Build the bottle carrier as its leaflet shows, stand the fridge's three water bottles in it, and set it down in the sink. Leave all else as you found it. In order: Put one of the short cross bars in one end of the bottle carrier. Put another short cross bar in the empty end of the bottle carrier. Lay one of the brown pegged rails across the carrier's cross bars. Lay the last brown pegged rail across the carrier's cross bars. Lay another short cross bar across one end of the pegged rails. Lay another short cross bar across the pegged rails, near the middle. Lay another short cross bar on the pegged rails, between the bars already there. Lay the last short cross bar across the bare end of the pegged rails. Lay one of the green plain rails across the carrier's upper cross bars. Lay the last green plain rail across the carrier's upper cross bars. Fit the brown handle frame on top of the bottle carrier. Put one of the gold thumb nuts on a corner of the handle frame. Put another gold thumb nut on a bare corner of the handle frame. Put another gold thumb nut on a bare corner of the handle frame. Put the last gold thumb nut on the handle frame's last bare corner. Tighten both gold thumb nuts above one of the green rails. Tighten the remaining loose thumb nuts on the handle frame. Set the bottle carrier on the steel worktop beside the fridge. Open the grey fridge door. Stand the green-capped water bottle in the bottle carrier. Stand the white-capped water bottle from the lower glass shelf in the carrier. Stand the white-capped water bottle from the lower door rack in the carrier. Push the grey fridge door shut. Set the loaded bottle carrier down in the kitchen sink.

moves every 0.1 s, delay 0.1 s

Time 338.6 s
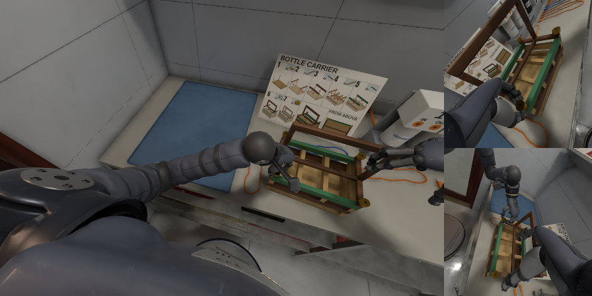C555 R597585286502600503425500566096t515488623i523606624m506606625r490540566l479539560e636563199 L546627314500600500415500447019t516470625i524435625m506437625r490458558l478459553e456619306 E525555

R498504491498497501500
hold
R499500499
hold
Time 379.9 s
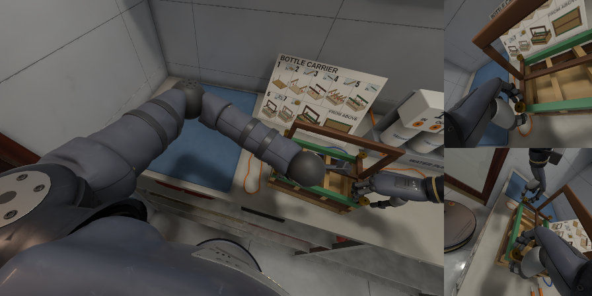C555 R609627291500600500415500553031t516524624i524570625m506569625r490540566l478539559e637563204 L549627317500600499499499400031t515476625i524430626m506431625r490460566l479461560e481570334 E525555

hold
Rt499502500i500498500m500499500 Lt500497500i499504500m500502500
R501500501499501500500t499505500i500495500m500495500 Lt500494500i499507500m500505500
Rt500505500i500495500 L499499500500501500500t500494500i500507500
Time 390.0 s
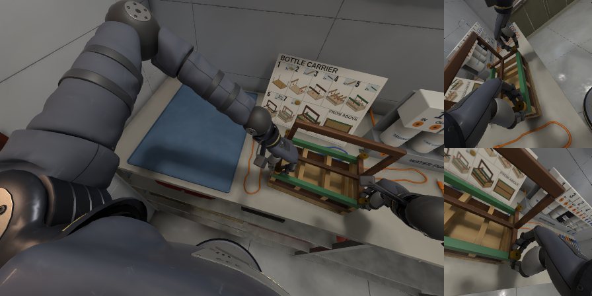C555 R609627291500600501567499574018t514529624i524562625m506562625r490542556l478541551e636566204 L549627317500600500402500520018t515470624i524436625m506438625r490457556l478458551e461535340 E525555

R499500500499519500500 L500499500500520500500e487537505
R499500500499519500500e498510521 L500499499500520500500e488541504
R499499499499519500500 L500500499500520500500e492537502
R499500499499527500500 L500500500500528500500e500541499
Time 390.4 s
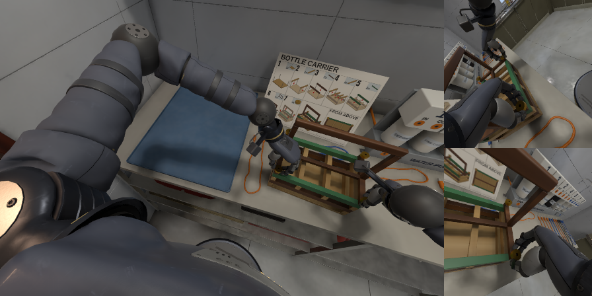C555 R609627290500600501585500552018t514529624i524562625m506562625r490542556l478541551e636570211 L549627317500600501411499546018t515470624i524436625m506439624r490457555l478458551e457547342 E525555

R499500500500540500500 L500500500500541500500
R499500500499537500500 L500500500499538500500
R499500500499520499500 L500499500499521500500
hold
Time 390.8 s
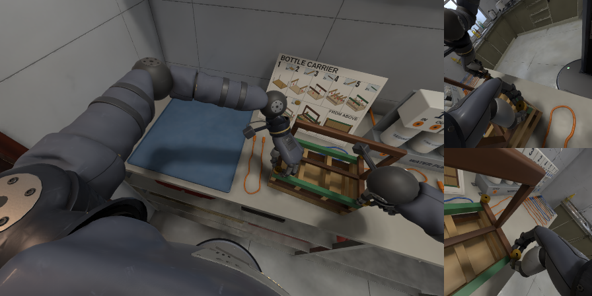C555 R609627290500600501600500508018t514529624i524562625m506562625r490542556l478541551e633578224 L549627317500600500443500582017t516470624i524436625m506439625r490457555l478458551e462561341 E525555

hold
R499499502499498500500t502507498i499495498m500496498r500501500 L498500499501498500500t499492498i499504499m500502499
R499500504499496501500t500502500i500498500m500499500r500501500 L496500499500496500500t500497500i500501500m500501500
R498499503500491500500t500499500i500501500m500501500r500499500 L496499499500491500500t500501500i500499500m500499500
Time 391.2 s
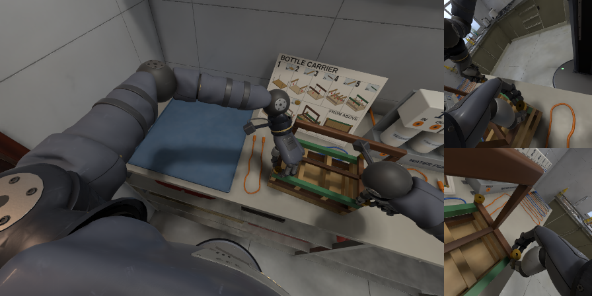C555 R609627290501600500600499504018t514529624i524562625m506562625r490542556l478541551e632579226 L549627317500600500446500584018t515470624i524436625m506439625r490457555l478458551e462562341 E525555

R499499501500485500500t500498500i500502500m500502500r500499500 L498500500500485500500t501502500i500498500m500498500
R499500500500475500500t500497500i500503500m500503500 L499500500500475500500t501503500i500496500m500497500e486489502
R500500500500467500500t500496500i500504500m500504500 L499500500500467500500t501503500i500496500m500497500e484476503
R499500499500464500500i500504500m500506500r500500503l500500503 L499500500501464500500i500498500
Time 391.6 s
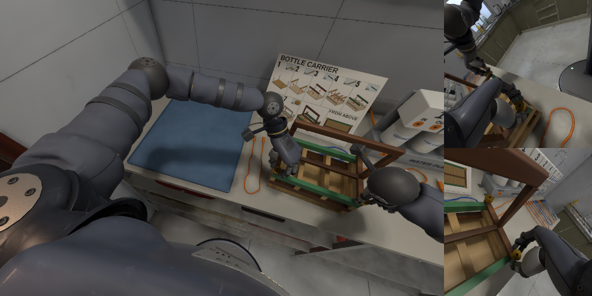C555 R609627291500600500597500526023t514527624i524565625m506565626r490542556l478541551e634576221 L548627317500600500429500570023t515473624i524433625m506436625r490457555l478458551e457560341 E525555

R500499499500467500500t501498500i500503500m500504500r500499504l500499503 L499500499500467500500
R501500499500472500500r500499507l501498505 L500499499500472500500m500498500r500501501l500500501e501469500
R500500500500474500500m501500500l500499503 L500500500500474500500t500501500m500497500r500502504l500501504
R500500500500474501500r500499505 L500500499499474500500l501503504
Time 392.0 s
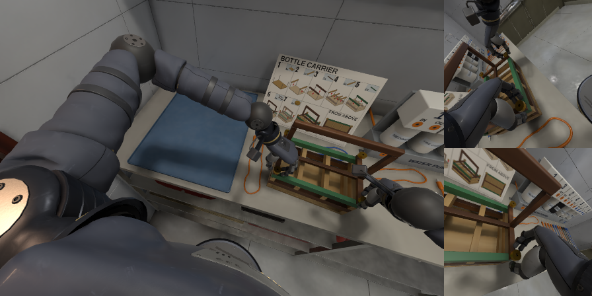C555 R609628291501600500574500568031t515524624i524569625m506570626r490541561l478540554e636569208 L548628317500600501405499530027t516474624i524431625m506433625r490457556l478458551e455547342 E525555

R500500499500471501500r500500502l500500502 L499500499499470500500t499501500i500499500r500501506l500501504
R500500500501466500500r500500502 L500500500500465500500l500500503
R500500500500463500500 L501499501501462499500r500500502l500500503e502527500
R501500499500463500500l500500502e499485485 L501499501501462499500r500500502
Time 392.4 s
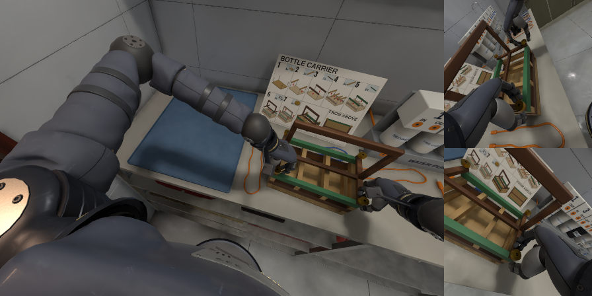C555 R609628291501600500538500592031t515524624i524569625m507570626r490540565l478540557e636563198 L548628317499600500401499488030t515475624i524431625m506431625r490459562l478460556e454552342 E525555

R501500500500464501500 L502499501500464499500r500500502l501500502
R501500500500466501500l501500501 L501500500500465500500
R500500500500466500500 L500500499500466500500r500500502
R500500500500466500500 L500500500500466500500l500501501e529513494
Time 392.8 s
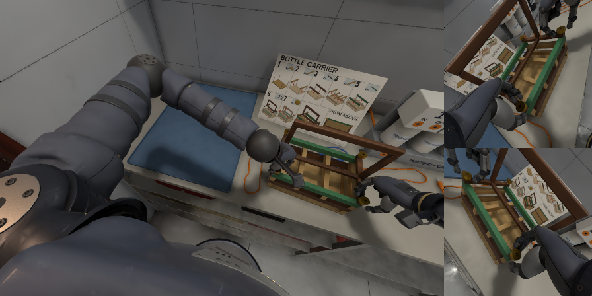C555 R609627291500600499487501599031t515524624i524569625m507569626r490540566l478540559e636558194 L548627317500600500421500439030t515475624i524430625m506431625r490459564l479460559e459560341 E525555

R500500501500466500500 L500501500500466500500r500501501
R500500501500464500500 L501501500500464500500
R499500500500459500500 L500501500500460501500e535516488
R499499500500458501500 L500500499500459501500e536511487
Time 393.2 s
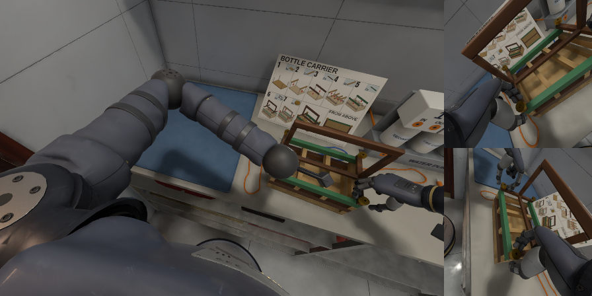C555 R610628291501600499441501581031t515524624i524569625m507570626r490540566l479540559e636559198 L548627317501600500461500408030t515475624i524430625m506431625r490460566l478461560e471567338 E525555

R499499500501472501500 L500500499500473501500
hold
R499500500500498500500 L499499500500498500500
hold
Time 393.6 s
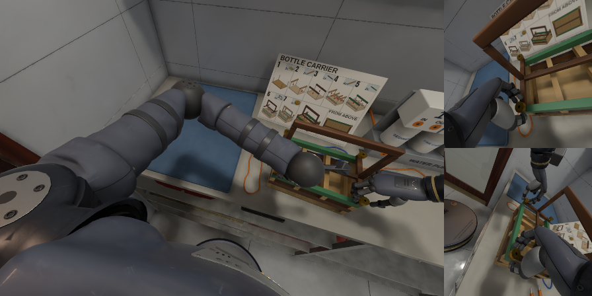C555 R609627291500600501414500551031t515524624i524569625m507570626r490540566l479540559e637562205 L548627317500600500499500400030t515475624i524430625m506431625r490460566l478461560e480570334 E525555

L500500500
Rt500504500i500496500m500495500 Lt500496500i500504500m500504500
R500500499t500505500i500495500m500494500 L500501500500501501500
R500499499499501499500t500505500i500495500m500494500 Lt500496500i500504500m501504500
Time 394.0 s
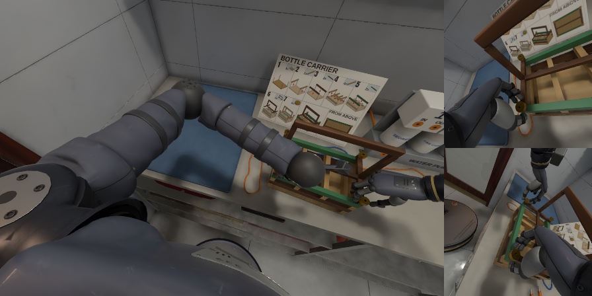C555 R609627291500600500414500551029t515525624i524568625m507569626r490540566l479540559e637562205 L548627317500600500500500400028t515475624i524431625m506432625r490460566l478461560e481570335 E525555

Rt500504500i500495500m500494500 L499500500500501500500t500501500i500504500m501504500e500496501
R499500500500501500500t500504500i499499500m500499499 L499500500500501500500i500504500m500504500
R500500500500501500500t500503499i499498499m500498498 L499500500500501500500i500505500m500505500
R500500500500503500500t501507498i499497499m499496498r500500498l500500499 L500500500500503500500i500502500m500505500
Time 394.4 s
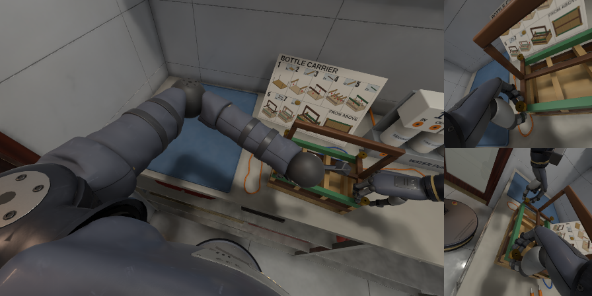C555 R609627291501600500414501552020t515528625i524564626m507563626r490540566l479540559e637562205 L548627317500600500498500400022t515474624i524437625m507437625r490460566l478461560e481569335 E525555

R500500500500510500500t501511497i499494498m499494498r500500497l500500497 L500500499500510500500t500496499i499501499m500501499
R500500500500518500500t501508498i499496499m500496499r500500497 L500500499500519500500t501491498i499503499m499502498r500499498l501499498
R499500499500528500500r500500497l501500498 L500500499500528500500t501488497i499505498m499504497r500500497
R500500499500535500500r500500497l501501498 L500499500500535500500t500494499i499504499m500503499r500500497l501500497e472484511
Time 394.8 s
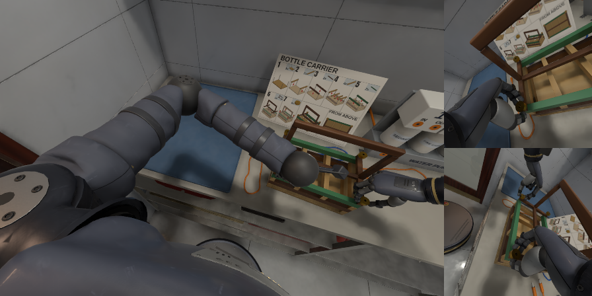C555 R609627291500600499422501563018t515529624i524563625m506562625r490540563l479540557e637561202 L548628317499600500484500401019t515472624i524437625m506439625r490460565l479461559e478568336 E525555

R500500499500538500500r500500497l500500498 L500499500500538500500i499505499r500500497l501500497
R500500498500537499500t502508498i499495499r500500497l500500498 L500499500500536500500r500500497e469483509
R499500498501535500500t502509497i499494498m500496498r500500497l500500498 L500499500499535500500t500494499r500500497l500500498
R499500498501534500500t502510497m500495498l500501498 L501500500499534500500t499495499r500500497l500500498e474484505
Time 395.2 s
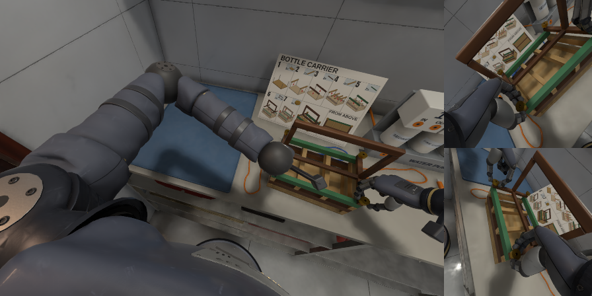C555 R610627291501600499464501593019t514530624i524564626m506563625r490540560l479540554e636558195 L548627317499600501437500422019t515472624i524437625m506439625r490460561l479461555e466561340 E525555

R499500498500536500500r500501498l500501498 L500500500500535500500t499493498l500500498
R500500499500537500500 L500500500500537500500t499494498r500499498l500499498
R500500500500537500500l500501499 L500500500499537500500e488478502
R500499500500532499500r499501499 L500500500499532500500t500493499r499499498l500499499
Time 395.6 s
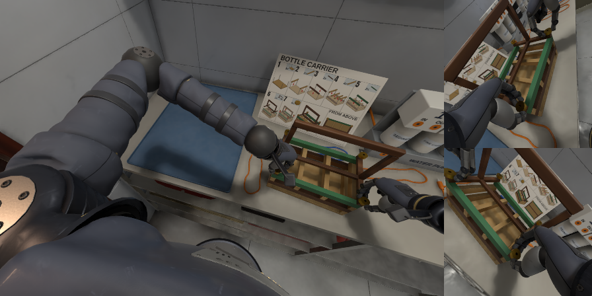C555 R609627290500600500515500599018t514530624i524564625m507563625r491541557l478541552e636559194 L548627317499600501407499464018t515472624i523438625m506439625r491460558l479460553e456554342 E525555

R500499500500527499500 L500500500499526500500t500492498l500499499e504471499
R501499500500525500500 L500500499499524500500t500491498i499506498m500503499r499499499e512466497
R500499499500524500500r500501499 L500500499500524500500t500495499i500504498m500502499l500499499
R500500499500523500500 L500500501500523500500r500498499e511483497
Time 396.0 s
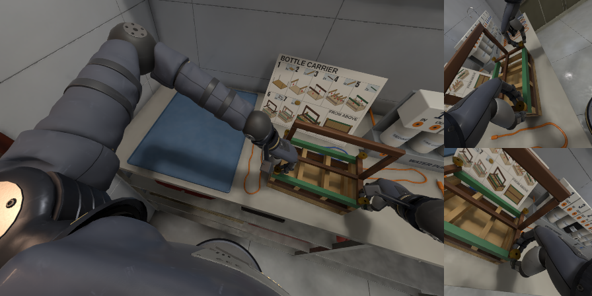C555 R609627290500600500554500584018t514530624i524564625m507562625r490542557l478542551e636563201 L549628317499600500400499506018t515471624i523437625m506439625r490459557l478459552e457542341 E525555

R500500499499522500500 L501500501500521500500t500495499e500507501
R500499499499522499500 L501500500500521500500r500499500e491529504
R500499500499521499500 L500500500500522500500t499493498i499505499e488541504
R500500500500521500500 L500500500499522500500t499492498e490539502
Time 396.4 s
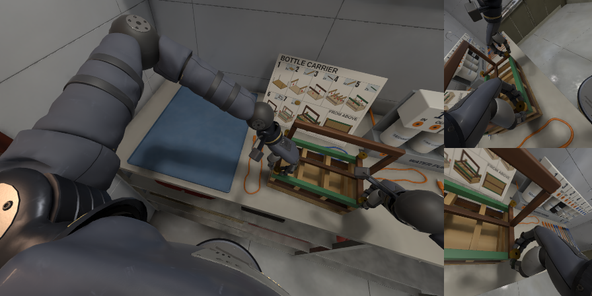C555 R609627290500600500579500562018t515530624i524564625m507562625r490542556l478542551e636568209 L549628317499600501407499536018t515472624i524437625m506440624r490457556l478458551e459543342 E525555

R500500499500525500500 L500499500500526500500t499492498i499506499e498541499
R501500499500537500500 L500500500500538500500t499492498i499507498m500502499e510544496
R500500500500541500500 L500500501499541500500i499508498m500503499
R500500501500526499500m499498500r500501500 L500500501499526499500
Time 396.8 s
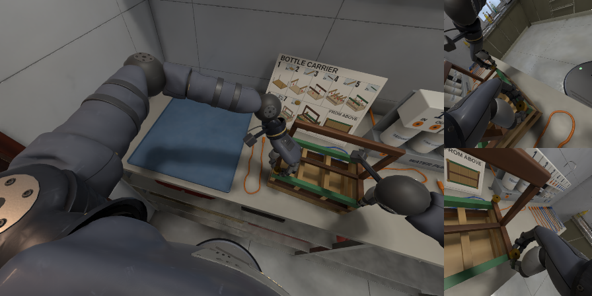C555 R609627290500600500597500526018t515530624i524563625m507561625r490542556l478542551e635574220 L549627317499600501429499571017t514471624i524437625m506439625r490457556l478458551e458561341 E525555

R500500500499509499500 L500500500500510500500t501491498m500504499
R500499499 L499499499501502500500
Lt501492498r500500499
Lt501493498i498506498m500502499
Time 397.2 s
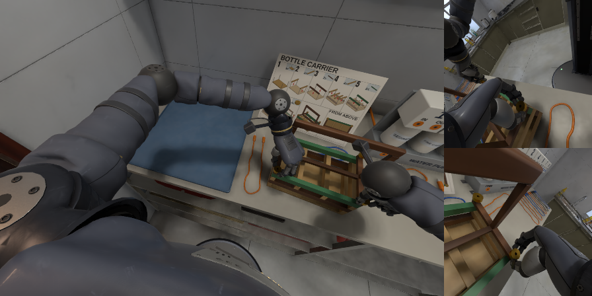C555 R609627290501600500600499503018t514530624i524563625m506561625r490543556l478542551e632578226 L549627317500600500448500585017t514471624i524438625m506440625r490457556l478458551e463564340 E525555

R500500500t502507498i500496499 Lt501496499i499504499m500501500
R500500502500498500500t500502500i500499500m500499500 L497500499500498500500t500499500i500501500r500500501
R499500503500495501500t500499500i500501500m500501500 L496500499500495500500t500501500i501499500m500499500
R499499502500490501500t500498500i500503500m500503500 L496500499500490500500t500502500i500498500m500498500
R499500501500483500500t501497500i500504500m500504500 L497500500500483500500t501503500i500497500m500497500
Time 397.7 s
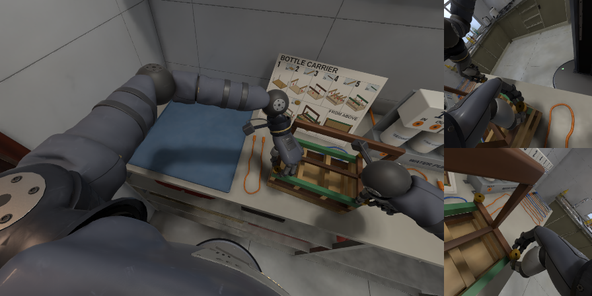C555 R609627291500600499600500506019t514528624i524564625m506561625r490543556l478542551e632577226 L548627317500600500445500584019t513472624i524437626m506439625r490457556l478458551e461564341 E525555

R499500501500473500500t501497500i500504500m500504500e508484476 L499500500500472500500t501505500i500494500m500494500l500500501e483485504
R499500500500464500500i500502500m500504500 L500500499501464500500t501502500m500493499r500502503l500502504e489463504
R500499499501464500500m500504500r500499502l500499501 L500500499501464500500t501501500r500501503l500501503
R500499498501471500500i500501500m500503500r500500503l500500503 L500499499500470500500i499499500m500498500r500502507l501502505e504452500
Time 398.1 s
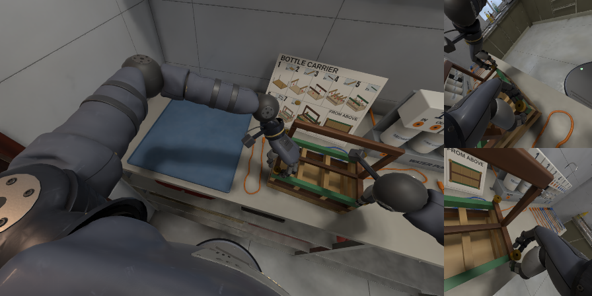C555 R609628291501600499591500542027t514525624i524568625m506566625r490543556l478542551e635572217 L548628317499600501418499558030t514476624i525431626m506432625r490458558l478459552e455557341 E525555

R500500499500477501500r500498505l501498505 L500500499499476500500i499500500r500501505l500500503e514451497
R500500500500479501500r500499503l500499503 L500499501500479500500r500501505l500500503
R501500500500479500500r500497504l501498503 L499500499500479500500r500500502
R500500500500478500500r500498504l501499503 L499500498499477500500r500500502l501500501
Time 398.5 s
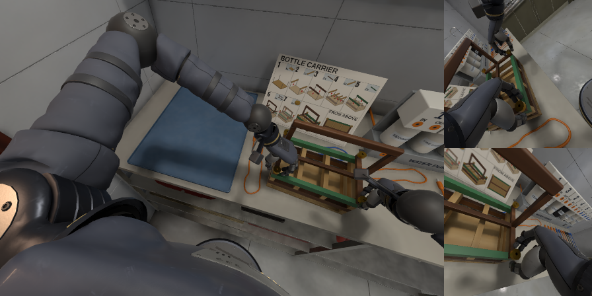C555 R609628291500600499569500573029t514525624i524569625m506569625r490541561l478540555e636566206 L548628317499600501403499523031t515476624i524430626m506430625r490460564l478460557e459539341 E525555

R499500500500471500500m501501500l501499503 L500500499500470500500l501500501
R499500500500464501500r500500502 L501500501501463499500
R500500499500462501500r500501501l500500501 L501499502501460499500l500501501e503531501
R501500499500464501500r500501501 L501499501500462499500
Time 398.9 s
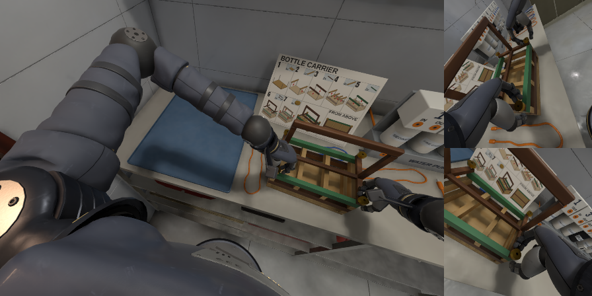C555 R609628291501600499533501594030t514525624i524569625m506570625r490539565l479539559e636561197 L548628317499600500402499481031t515476624i524430626m506430625r490460566l479460559e456548342 E525555

R501500500500466501500 L501499500500464499500
R501500501500466500500 L501500500500465500500e524515497
R500500501500466500500 L500501500500466500500
R500500500500466500500 L501500500501466500500
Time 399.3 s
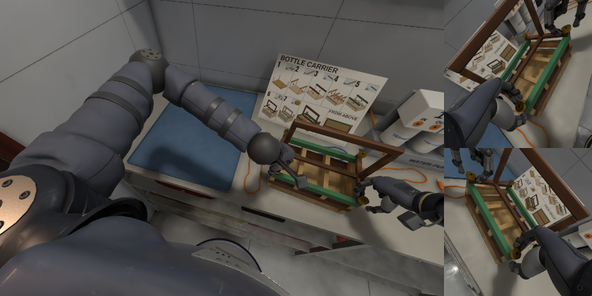C555 R609627291501600499482501598030t514525624i524569625m507570625r490540566l479539559e636558194 L548627317500600500425500434031t515476624i524430626m506430625r490460566l478461559e462557341 E525555

R500500500500466500500t501499500e503500513 L500500499500466501500e531513492
R500500500500462501500 L500500499500462501500
R500500500500457501500 L500501500500457500500e536518486
R499500500500461501500 L500501500500462500500
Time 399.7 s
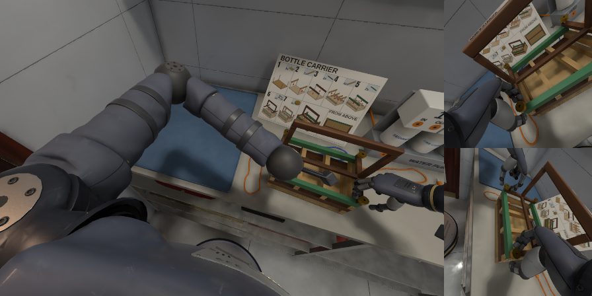C555 R610627291501600499437501577031t515524624i524569625m507570625r490540566l479539559e637559199 L548627317500600500468500405031t515476624i524430626m506430625r490460566l478461559e475563338 E525555

R499499501500478501500 L500500500500478501500
R499499500500493500500
hold
hold
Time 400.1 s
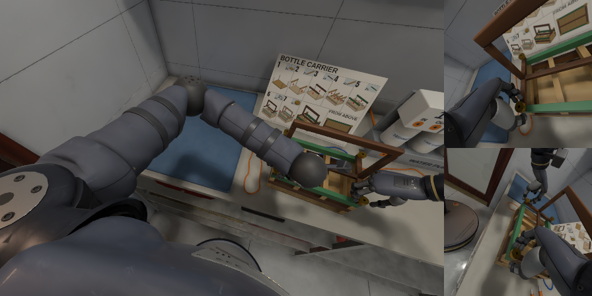C555 R609627291500600499413500550031t515524624i524569625m507570625r490540566l479539559e637561206 L548627317500600500504500400031t515476624i524430626m506430625r490460566l478461559e482568334 E525555

hold
R500501501t500501500i500498500m500497500 L500500500500501500500t500498500i500503500m500502500
R500501502501501500500t500504500i500496500m500495500 Lt500496500i500506500m500505500
R499500501i500496500m500495500 L499500500500501499500i500506500
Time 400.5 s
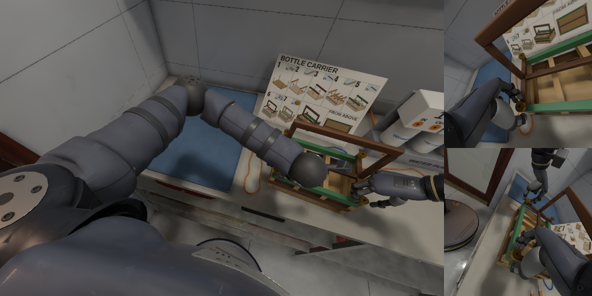C555 R609627291500600499413500550030t515524624i524569625m507569625r490540566l479539559e637561206 L548627317499600500503500400030t515476624i524431626m506430625r490460566l478461559e482568335 E525555

R499499500500501500500t500503500i500496500m500495500 Lt500497500i500506499m500505500
R500500500500501500500t500503500i500496500m500495500 L499500500500501500500t500497500i500506499m500505500
R500500500500503500500t500503500i500496500m500497500 L500500500500503500500t500497500i500501500m500505500
R500500499500510500500t499500500i499500500m500499499 L500500499500510500500t500499500i499501500m500501500
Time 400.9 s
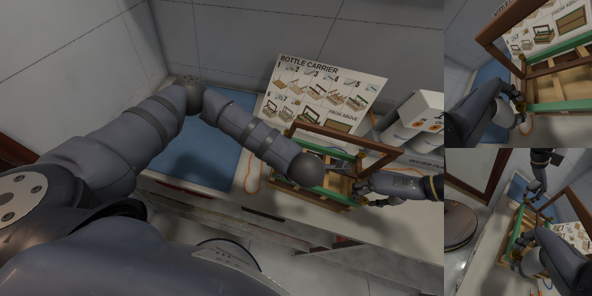C555 R609627292500600500414500551021t515528624i524564625m507563626r490540566l479539559e637561206 L548627317500600500502500400021t515472624i524437626m506436625r490460566l478461559e482567335 E525555

R500500499500518500500t500504499i499498499m499498498r500500499 L500500499500518500500t501494499i499503499m500501499r500500498l501500499
R500500499500528500500t501508498i499496499m499495498r500500497l500500498 L500500499500528500500t501492498i499505498m500502498r500500497l501500497e481485509
R501500499500535500500t502510497i499494498l501500497 L500500500500536500500t500493498r500500497
R500500499500538500500r500500497 L500500500500539500500t500492498i500506499m500504499r500500497l501500497
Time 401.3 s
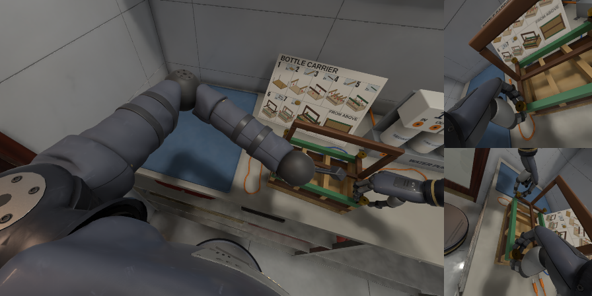C555 R609628291500600500430500571019t514529624i524564625m506562625r490540565l479539559e637559201 L548628317500600500477500403019t515471624i523437625m506437625r490460565l479461558e477564337 E525555

R500500498500536500500t502509498i499493498m500495498r500500497l501501497 L500499500500537500500r500500497e470484508
R499500498500534500500r500500497 L501499500500534500500r500500497l500499498
R499500498500534500500r500500497l500500498 L501500500500533500500r500500497l500500498
R499500499500535500500r500500497l500500498 L501500500500535500500e474485504
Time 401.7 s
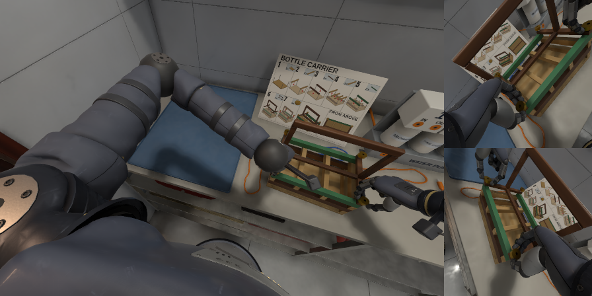C555 R609628291500600499475501597018t514530624i524563625m506562625r490540561l479540555e636557194 L548627317499600500430500429018t515471624i524438626m506438625r490460561l479461555e465557341 E525555

R500500499500537500500 L500500499499537500500m500502499r500499498l500499498
R500500499500537500500 L500500500499537500500e486477501
R500500500501532499500t503509498m500495499r499501498l500501499 L501500500499532500500
R501499500500527499500 L501500499500527499500r499499498l500499499
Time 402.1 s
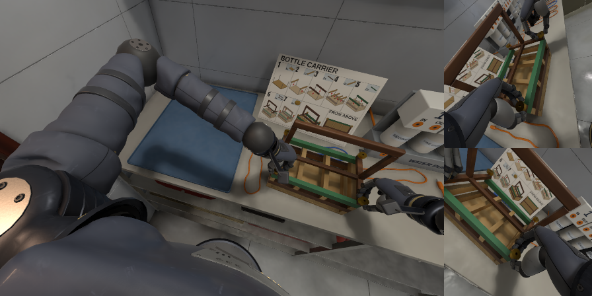C555 R609628291499600500526500596018t514530624i524563625m506562625r491540558l479540553e636559196 L548628317499600500404499473018t515471624i524438626m506438625r490459558l479460552e456550342 E525555

R500500499500523500500 L501500499500524499500t500490498i499506498m500503499e509473497
R500500499500522500500t503508498i499495499m500497499r500502499l500501499 L500500499500523500500t500492498i499505498m500502499r500499499
R500500499500522500500t503507499i499496499 L500500500500522501500r500498499e518470494
R500500499500521500500t503508498i499495498 L501500501500520500500t501492498
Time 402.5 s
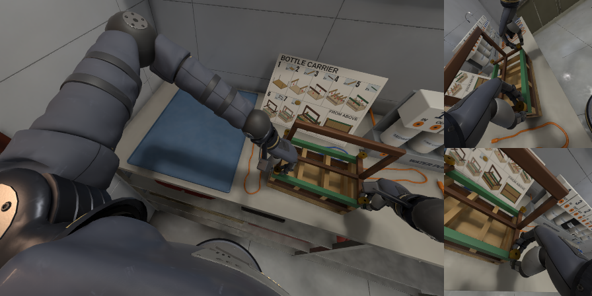C555 R609627291500600501559499581018t515529624i524563625m506561625r490541556l478541552e637563202 L548627317500600500401500510018t515471624i524438626m507438625r490458557l478459551e459538341 E525555

R500500500499519500500t502507499m500498499 L502500501500519500500e496515503
R499500500499518500500 L501500500500518500500
R499500500500517500500 L500500500499518500500t499489497i499505499e486539505
R500500500500517500500m500497499e498508518 L500500500500519500500t499488497i499506499m500502500e488540503
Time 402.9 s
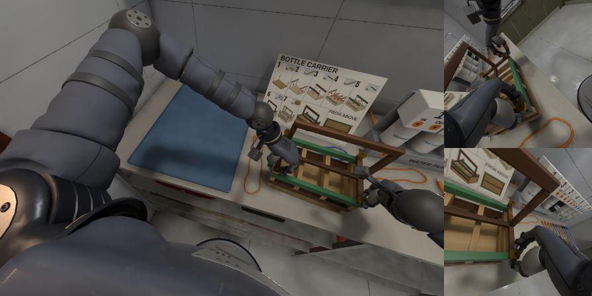C555 R609627291500600500580500561018t515529624i524563625m506561625r490542556l478542551e637568210 L549628317500600501407499537018t516472624i524438625m507439624r490457556l478459551e460540341 E525555

R500500500500520500500t502509497i499494498m500496498 L501500500500521500500t499488497e494541501
R500500501500532500500t502507498i499494499m500497499 L501500501500532500500i499507498e505543498
R500501501500542500500 L500500500500543500500
R500500501499531500500t502508498 L500500500499533500500
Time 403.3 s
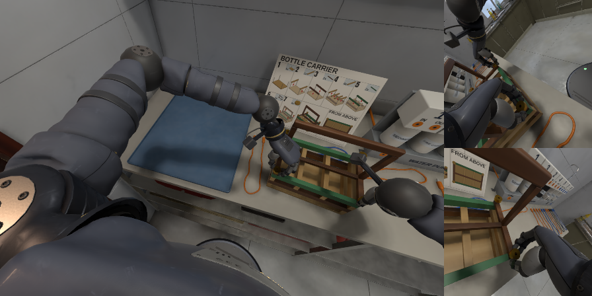C555 R609628291500600501595500531018t515530624i524563625m506561625r490543556l478542551e635572219 L549628318500600501425499566018t516471624i524438626m507439625r490457556l478459551e458557342 E525555

R500500500499513500500t502510497i499494498m500496498 L500500500499515500500
Rt503511497 L500499500
Rt503507499i499496499m500498500
R500500500 Lt499491498
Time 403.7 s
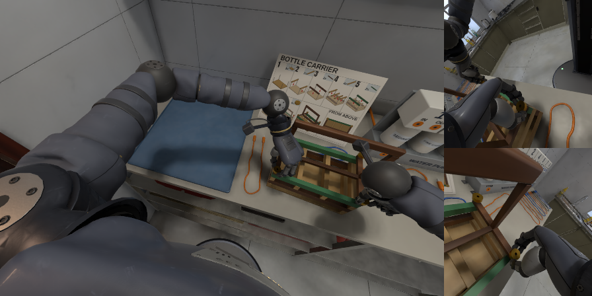C555 R609627290500600500600500503018t515530624i524563625m507561625r490543556l478542551e633577226 L549627317501600500448501585018t516471624i525438626m507439625r490457556l478459551e462562341 E525555

Rm500498499 L500500500t499492498i498506498m500501499
Rt502507498 L499500500
hold
Lt500492498
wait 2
R499500502500499500500t501504499i499497499m500499500 L497500500500498501500t500496499i500503499m500501500
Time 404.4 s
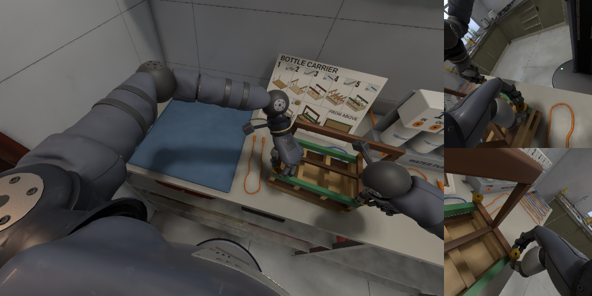C555 R609627291500600500600500503018t515529624i524563625m507561625r490543556l478542551e633577226 L549627317501600500448500585018t515471624i524437626m507438625r490457556l478459551e462562341 E525555

R498500504500497500500t500501500i500499500m500499500 L496500499500496500500t500499500i500501500m500501500
R498499504500491500500t500499500i500502500m500501500 L496500499500491500500t500502500i500499500m500499500
R498499502500485500500t500498500i500503500m500503500 L497500499500485500500t501503500i500497500m500497500
R499500500500475500500t501496500i500504500m500504500 L498500500500476500500t501503500i500496500m500496500e486488502
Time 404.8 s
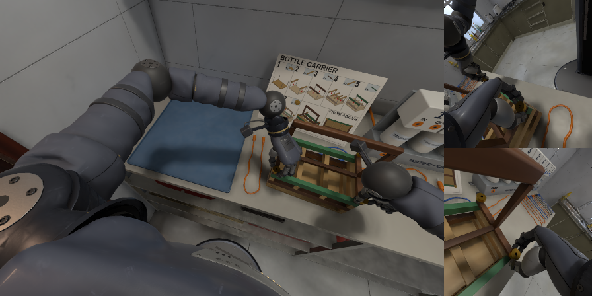C555 R609627291500600500599500512021t515528624i524565626m507562625r490543556l478542551e633576226 L548627317500600500440500580021t514473624i524436626m507437625r490457556l478459551e460562341 E525555

R500500500500468500500t500496500i500504500m500507500r500499502l500499501 L499500500500468500500t501504500i500494500m500494500r500501502l500501502e485475503
R500500499500464500500t500498500i500504500m500506500r500499504 L500500500501464500500t500502500r500502503
R500500499500467500500l501498505 L500500499500467500500i500498500r500503504l501502505
R500500499500472500500m500501500r500499506l501499504 L500499499500472499500r500501506l501501503e504467499
